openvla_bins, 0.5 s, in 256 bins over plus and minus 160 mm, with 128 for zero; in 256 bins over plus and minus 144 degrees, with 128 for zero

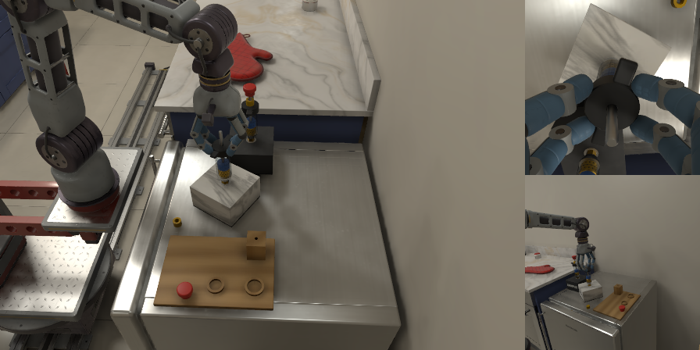R -90 -68 862, 0 71 70, -99 -7 7, 28, tips 19 -22 146, 18 22 146, -18 22 146, -18 -23 146. Base. Camera 746, 0 -71 -70

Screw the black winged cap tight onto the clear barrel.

127 118 118 128 120 120 84 127 123 129 128 133 129 128 133 128 128 124 129 128 128 128
